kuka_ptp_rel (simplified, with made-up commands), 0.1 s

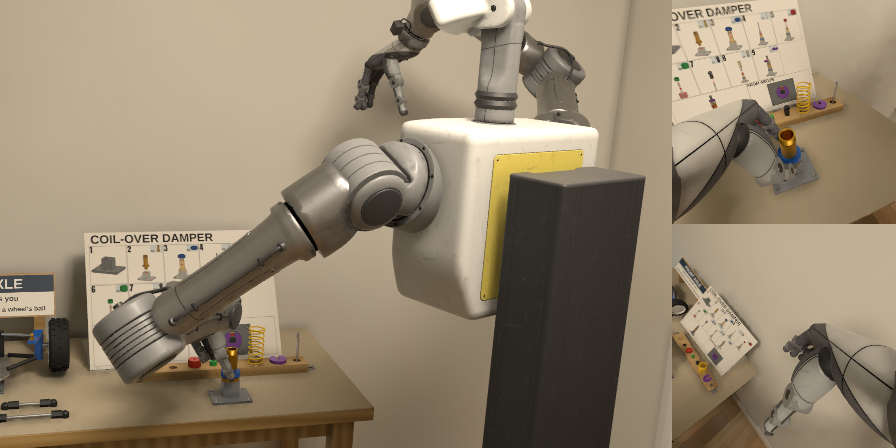R joints 94 74 -47 111 -94 98 -122, 525 -203 583, 0 0 -100, 100 0 0, 104, tips 9 -10 133, 25 112 135, 7 113 135, -11 113 131. L joints 25 49 -54 111 45 -38 46, 555 133 62, -17 -43 -89, -92 38 -1, 19, tips 15 -26 134, 17 -76 135, 7 -48 70, -11 -46 62. Torso joints 832. Base. Camera -839 1092 734, 74 -64 -21, -65 -76 6

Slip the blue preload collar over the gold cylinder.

L: PTP_REL {A1 0.06, A2 -0.16, A3 -0.08, A4 -0.30, A5 0.04, A6 0.11, A7 -0.13}
L: GRIP(3.9)
